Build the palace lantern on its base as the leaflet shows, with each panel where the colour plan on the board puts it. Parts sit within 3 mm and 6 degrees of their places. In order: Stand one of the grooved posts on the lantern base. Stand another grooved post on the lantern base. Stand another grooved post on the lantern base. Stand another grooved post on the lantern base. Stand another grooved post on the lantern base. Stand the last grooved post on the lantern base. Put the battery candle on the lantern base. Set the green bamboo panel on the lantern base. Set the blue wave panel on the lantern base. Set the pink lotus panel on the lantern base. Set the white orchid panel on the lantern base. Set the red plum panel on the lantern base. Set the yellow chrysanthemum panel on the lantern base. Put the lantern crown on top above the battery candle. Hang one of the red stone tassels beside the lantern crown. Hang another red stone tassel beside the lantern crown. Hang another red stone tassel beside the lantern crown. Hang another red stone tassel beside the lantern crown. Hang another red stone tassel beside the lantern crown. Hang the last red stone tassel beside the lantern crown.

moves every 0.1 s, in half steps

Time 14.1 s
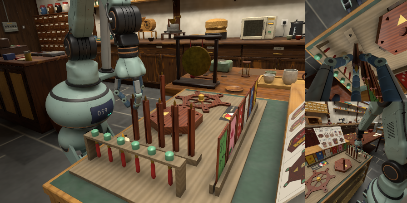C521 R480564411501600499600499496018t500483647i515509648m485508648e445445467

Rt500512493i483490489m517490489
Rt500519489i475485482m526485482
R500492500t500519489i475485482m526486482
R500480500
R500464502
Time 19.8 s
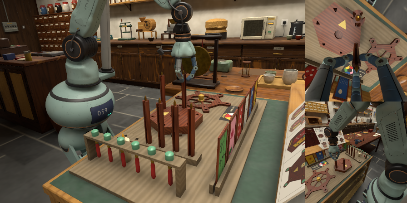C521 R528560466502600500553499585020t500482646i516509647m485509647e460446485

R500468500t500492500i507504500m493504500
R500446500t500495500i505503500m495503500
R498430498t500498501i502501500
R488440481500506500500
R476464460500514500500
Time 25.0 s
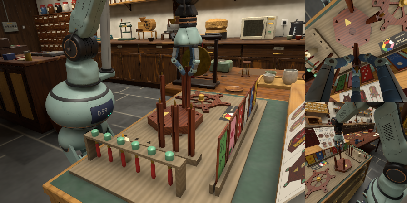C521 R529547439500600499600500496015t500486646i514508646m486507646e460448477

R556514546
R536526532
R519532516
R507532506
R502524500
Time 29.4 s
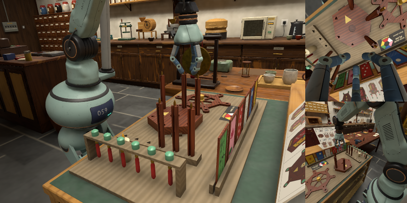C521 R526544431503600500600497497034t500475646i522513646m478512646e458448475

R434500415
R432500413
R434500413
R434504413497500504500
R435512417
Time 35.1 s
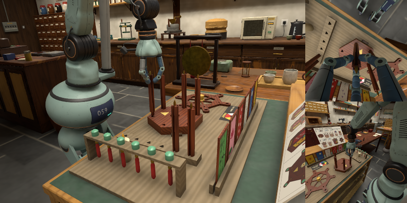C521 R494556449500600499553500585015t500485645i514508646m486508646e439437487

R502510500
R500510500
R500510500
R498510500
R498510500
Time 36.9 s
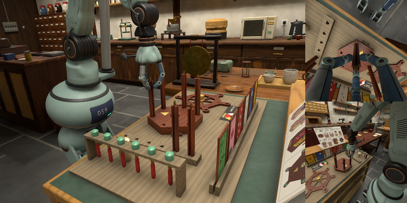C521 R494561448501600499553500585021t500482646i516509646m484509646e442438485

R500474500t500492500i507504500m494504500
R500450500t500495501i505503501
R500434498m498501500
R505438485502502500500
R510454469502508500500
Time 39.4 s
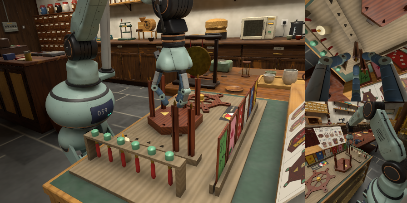C521 R511558391500600499600500495034t500475646i522513647m478512646e460460454

R500550502
R500532502
R500516500
R500506500
hold
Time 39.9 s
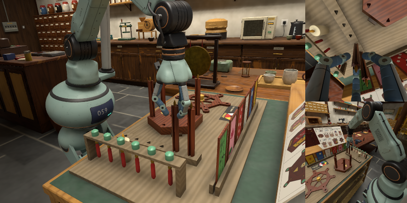C521 R511564391500600499600500496034t500475646i522513647m478512646e462463452

hold
hold
Rt500512500i489494499m509494500
hold
Rt500508500i490494500m509495500
Rt500504498i493496497m507497497
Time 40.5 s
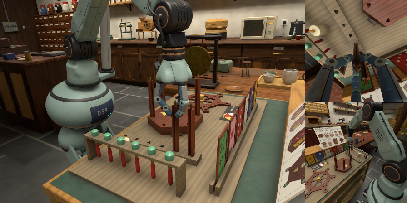C521 R511564391500600499600500496018t500484647i515509648m484508647e462463452

Rt500512493i484491490m516491490
Rt500519488i476486482m524487483
R500494500t500519489i476486482m524487483
R500482500i476487483m524487483
R500468500
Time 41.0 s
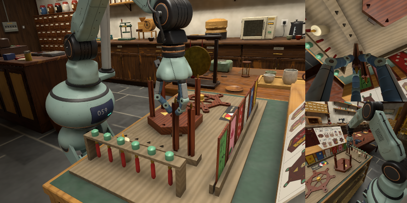C521 R511562391500600499600500496015t500486646i513507646m486508646e462462452

R500454500
R498442508
R495438525
R491446551
R486470579
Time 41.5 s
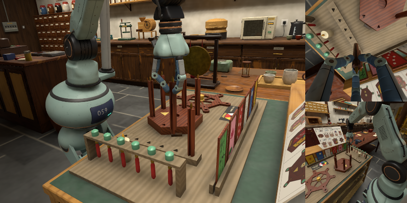C521 R510548399501600499600499496014t500486645i513507646m485507646e457455459

R482488596
R481496602
R482500596
R482504586
R487512565
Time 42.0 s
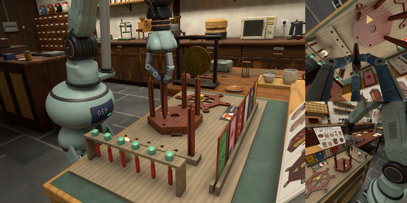C521 R505548424501600498600499496014t500486645i513507646m485507646e449443475

R493526542i475489483m525487483
R498534522
R498532508
R500520502
R500508500
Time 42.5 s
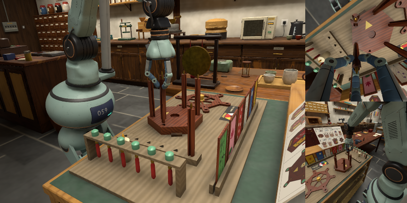C521 R504555429500600499600500496014t500486645i513507646m485507646e449443476

R500502500
hold
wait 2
R500500500500502500500
R500502500500506500500
R500506500500506500500
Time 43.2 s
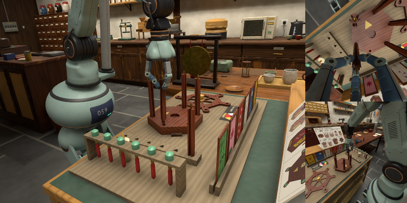C521 R504555429500600499600500493014t500486645i513507646m485507646e449443476

R500510500
R500510500
R500510500
R500510500
R498510500
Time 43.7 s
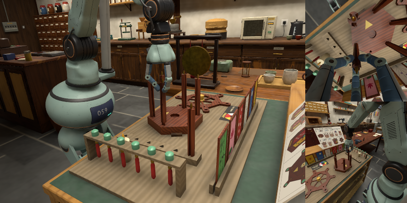C521 R504558429500600499600500492014t500486645i513507646m485507646e451444475

R498510500500500498500
R498510502
R498510502
R500510500
R500508500
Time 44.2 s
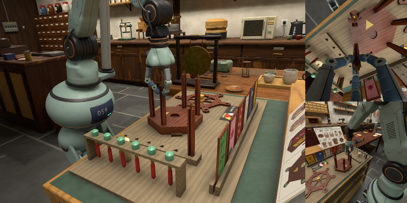C521 R504561429501600499600499492014t500486645i513507646m485507646e451445474

R500504500
hold
Rt500517490i474490483
hold
Rt500509496i486494493m514493493
Rt500500501i500499500m501500500
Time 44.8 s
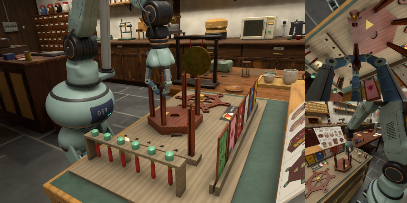C521 R504561429501600499600499492015t500486645i513508646m485507646e451445474

R500498500t500498500i502501500m499501500
R500498500t500496500i503502500m497502500
R500492500t500492499i506504499m494504499
R500480500t500491500i507504500m494505500
R500460500i505503500m496503500
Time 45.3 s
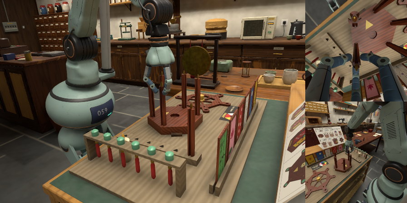C521 R504559429501600499600499492029t500478646i519511646m479511646e451444475

R500436500t500497501m499501501
R508432483
R520448453
R529472426500498500500
R537488408
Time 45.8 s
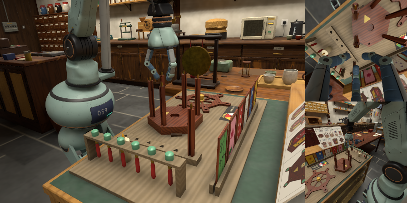C521 R507545420501600499600499493034t500475647i522512646m478512647e450444474

R541498402500498502500
R541502400500498502500
R541504400500496500500
R539508400
R531526417498498500500
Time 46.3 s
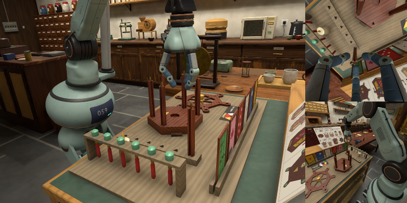C521 R518545393500600500600500495034t500475647i522512646m478512647e462460455

R522550441
R515566468
R506570489
R500562498
R500546502
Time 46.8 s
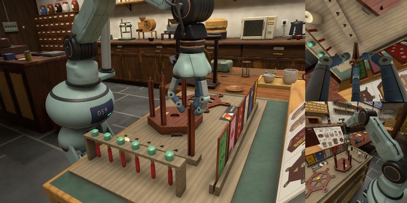C521 R522561384500600500600500496034t500475647i522512646m478512647e468472447

R500526502
hold
R500502500
hold
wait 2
Rt500512500i491495501m511494500
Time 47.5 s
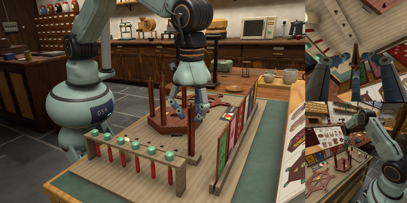C521 R522564385500600499600500496034t500475647i522512646m478512647e468472447

hold
Rt500511500i490495500m507496500
Rt500506497i492496496m508495496
Rt500512493i483490489m517490489
Rt500517489i478486484m524487483
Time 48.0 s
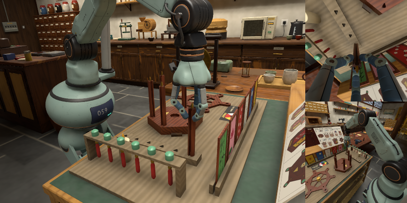C521 R522564385500600499600500496016t500485646i515509647m486507647e468472447

R500492500t500518490i477486484m524487483
R500480500t500519489i476486483m526487482
R500464500i475486482
R498448500
R501440506500498500500
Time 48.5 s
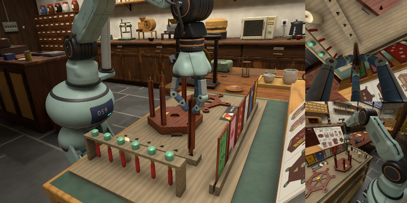C521 R522557385500600499600500496015t500486646i514508646m487507646e467470448

R502444521500494500500
R503458533500486500500
R505474536500474500500
R504488540502466502500
R505494544502462502500
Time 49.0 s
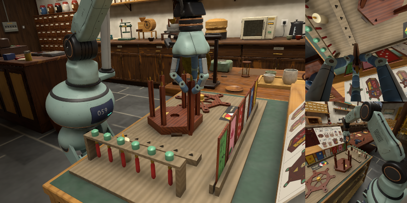C521 R522547393500600499599500514015t500486646i514508646m487507646e465463454

R506498548500462500500
R506500552500462500500
R505498554500464500500
R508498553502464500500
R508500553502462500500
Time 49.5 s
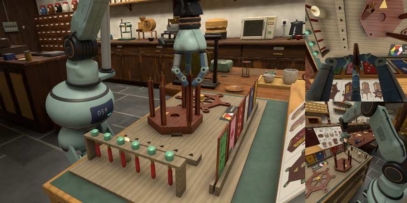C521 R524547407500600499588500547015t500486646i514508646m487507646e463456462

R506500552500462500500
R505498554500462500500
R506500552500462500500
R506502548502464500500
R506504542502464500500
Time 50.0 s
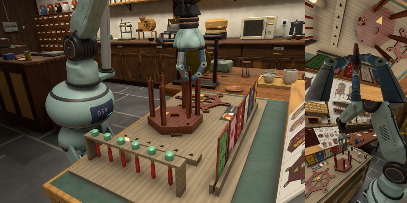C521 R526547421500600499566501575015t500486646i514508646m487507646e461452469

R503510535500470500500
R502524531500482500500
R503532523
R502532511502498500500i475485482m527488482
R500524502
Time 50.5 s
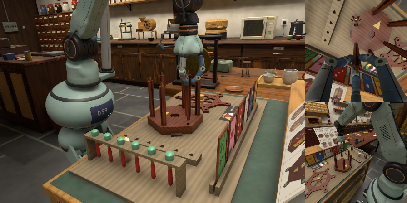C521 R526553428500600499554500584015t500486646i514508646m487507646e462452471

hold
R500502500
hold
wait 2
R500502500
R502504500498498500500
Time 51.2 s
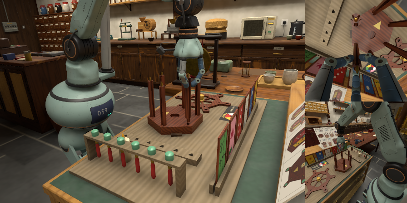C521 R526555428500600500554500584014t500486646i514508646m487507646e463452471

R502508500498496500500
R502510500
R500510500
R500510500
R498510500
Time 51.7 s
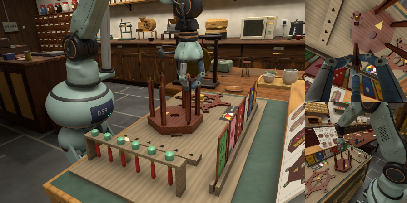C521 R527557428500600499552501585014t500486646i514508646m487507646e464453471

R498512498502500498500
R496512497
R496510497502500498500
R496510499
R498510500500500498500
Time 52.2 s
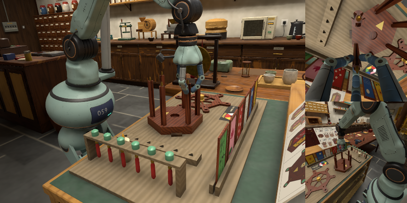C521 R526560427501600501552499585014t500486646i514508646m487507646e464454469

R500508500
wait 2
R500500500t500510495i486492492m514494492
Rt500500501i499500500m501500500
R500498500t500498500i502501500m498501500
R500496500t500496500i503502500m497502500
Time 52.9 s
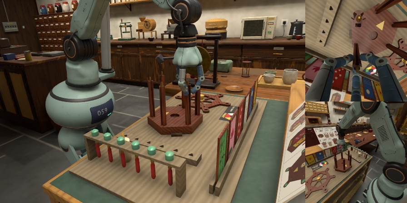C521 R526561427502600501552498585019t500484646i516509647m485508647e464453469

R500486500t500489499i508505499m491505499
R500470500t500481500i515509500m484510500
R500446500t500485500i512507500m487508500
R498428498i507504500m492505500
R484438490498506502500t500498500m498501500
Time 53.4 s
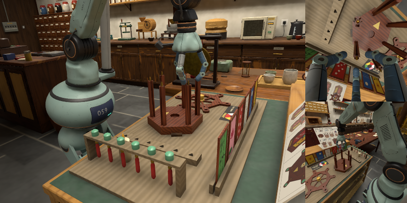C521 R525548427502600500552499585052t500466646i529517646m471517646e460450472

R471460482493512503500
R466482479489520506500
R464492476484528507500
R460498475482532507500
R457498473480532506500
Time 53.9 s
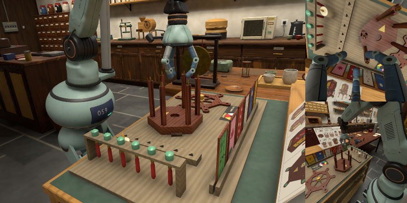C521 R515544420496599488571511570052t500466646i529517646m471517646e455446474

R453500472480532508500
R453500470480532508500
R454500468480534506500
R451502470480534506500
R453500470482532509500
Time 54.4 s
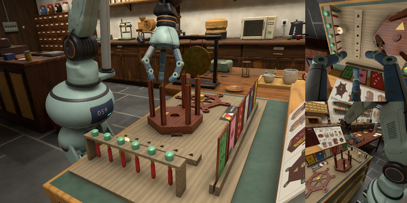C521 R502544412485595473587526542052t500466646i529517646m471517646e452444476

R453500470482532509500
R452502468480532508500
R454502468480532508500
R457502471480532506500
R461504473482532507500
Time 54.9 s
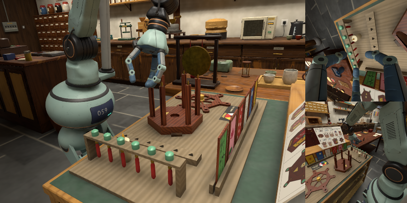C521 R489544403470588464593535509052t500466646i529517646m471517646e452445474

R464506476482532509500
R470510479482530509500
R471528482487520505500
R471550482
R482572488498502500500
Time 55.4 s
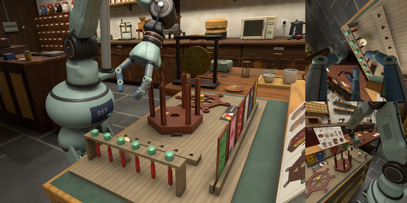C521 R481552397459583462591539488052t500466646i529517646m471517646e455448469

R493586496
R500588500
R502582502
R500564502
R500540500
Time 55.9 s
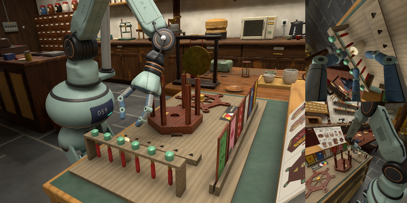C521 R481573397459583462591539488052t500466646i529517646m471517646e463457462

R500518500
hold
hold
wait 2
R495508497
R491518492
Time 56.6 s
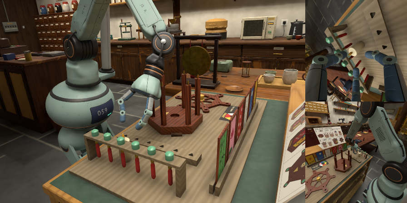C521 R480575397459583462591539488052t500466646i529517646m471517646e464458461

R486528487
R483534484
R480536486
R482534486
R484532487
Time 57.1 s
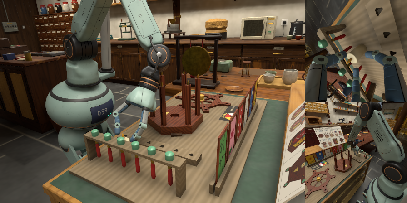C521 R476584393459583462591539488052t500466646i529517646m471517646e466463455

R484530487
R486524489
R489518492
R495510495
hold
